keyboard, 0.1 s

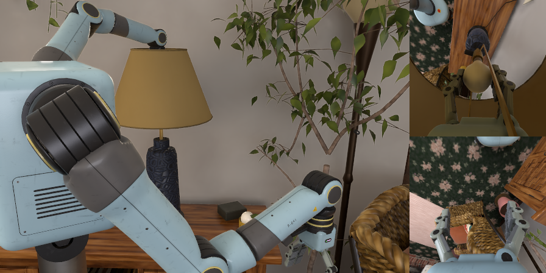R 256 542 707, -1 100 -1, -47 0 88, 104. L -181 228 1438, 4 100 1, -23 0 97, 55. Camera 812, 0 27 96, 100 -1 0

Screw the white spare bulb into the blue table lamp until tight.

L> x3
